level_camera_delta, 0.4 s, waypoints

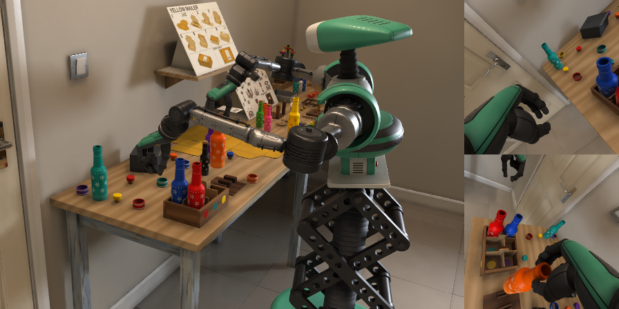R -20 540 1705, 1 100 0, -91 1 -41, 23, tips 15 28 124, 24 66 125, 6 65 125, -11 42 56, -22 42 51. L -186 580 1340, -1 100 0, 84 1 -55, 13, tips 15 -33 124, 24 -61 125, 6 -61 125, -10 -40 66, -21 -40 59. Base. Camera 822, 2 36 93, 100 -5 0

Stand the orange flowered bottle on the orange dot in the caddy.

R414474371500507501485t502522493i498490497m500488495r500500500l501500500 L500500500500500500500t500501500m500500500r500500500l500500500 B500500500
